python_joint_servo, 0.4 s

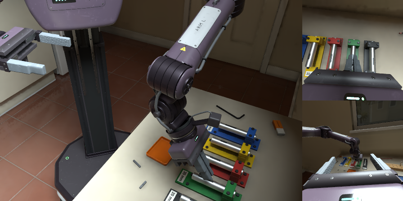R joints -12 21 18 142 -68 4 -128, 388 -68 322, 45 89 -7, 89 -45 -2, 110. L joints 82 30 -104 81 -75 -38 8, 594 239 59, 40 39 -83, 71 -71 1, 4. Torso joints 744. Camera 945 -1 606, -75 21 -62, 27 96 0
right.servo_j([-0.208, 0.364, 0.321, 2.483, -1.186, 0.072, -2.241])
right.gripper.move(0.110)
left.servo_j([1.427, 0.527, -1.811, 1.416, -1.310, -0.668, 0.134])
left.gripper.move(0.004)
torso.move(0.744)

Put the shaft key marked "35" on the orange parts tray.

right.servo_j([-0.209, 0.364, 0.321, 2.484, -1.186, 0.072, -2.241])
left.servo_j([1.453, 0.705, -1.799, 1.662, -1.185, -0.709, 0.076])
left.gripper.move(0.000)
